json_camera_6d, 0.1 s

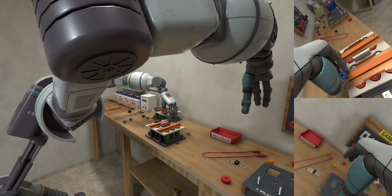R 379 25 568, 3 98 20, 78 -15 60, 119, tips 21 -14 152, 30 130 154, 6 130 155. L 148 126 1089, 4 98 21, -60 -14 79, 16, tips 22 -39 153, 34 -76 154, 9 -75 154. Base. Camera 464, -3 -98 -20
{"right": {"position": [0.379, 0.025, 0.568], "rotation": [-0.621, -0.143, 0.770, 0.783, -0.149, 0.604], "gripper": 0.119, "thumb": [0.021, -0.014, 0.152], "index": [0.030, 0.130, 0.154], "middle": [0.006, 0.130, 0.155]}, "left": {"position": [0.148, 0.126, 1.089], "rotation": [-0.799, 0.154, -0.582, -0.601, -0.144, 0.787], "gripper": 0.016, "thumb": [0.022, -0.039, 0.153], "index": [0.034, -0.076, 0.154], "middle": [0.009, -0.075, 0.154]}, "base": [0.000, 0.000, 0.000]}

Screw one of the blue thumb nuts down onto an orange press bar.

{"right": {"position": [0.380, 0.026, 0.568], "rotation": [-0.621, -0.144, 0.771, 0.783, -0.148, 0.603], "gripper": 0.119, "thumb": [0.021, -0.014, 0.152], "index": [0.030, 0.130, 0.154], "middle": [0.006, 0.130, 0.155]}, "left": {"position": [0.149, 0.127, 1.088], "rotation": [-0.950, 0.095, -0.298, -0.311, -0.190, 0.931], "gripper": 0.002, "thumb": [0.023, -0.051, 0.149], "index": [0.033, -0.072, 0.153], "middle": [0.009, -0.069, 0.152]}, "base": [0.000, 0.000, 0.000]}
